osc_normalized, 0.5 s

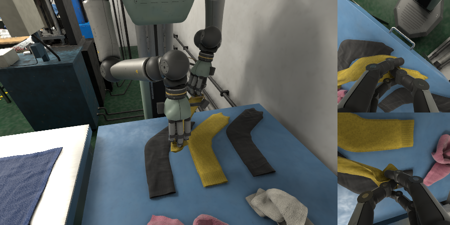R 529 -29 966, 24 -1 -97, 97 -2 24, 0, tips 0 -2 142, 23 -9 141, 0 13 150, -23 -10 141. L 285 117 967, 13 -22 -97, -50 83 -25, 0, tips 0 1 142, 23 11 141, 0 -13 150, -23 7 141. Base. Camera 898 -130 1378, -77 15 -62, 21 98 -2

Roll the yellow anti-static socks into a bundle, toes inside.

[0.139, 0.280, -0.102, 0.010, 0.017, 0.012, 1.00, 0.000, 0.000, 0.000, 0.000, 0.000, 0.000, 0.000, 0.000, 0.000, 0.000, 0.000, 0.000, 0.141, 0.277, -0.105, 0.047, 0.027, -0.003, 1.00, 0.000, 0.000, 0.000, 0.000, 0.000, 0.000, 0.000, 0.000, 0.000, 0.000, 0.000, 0.000, 0.000, 0.000, 0.000]
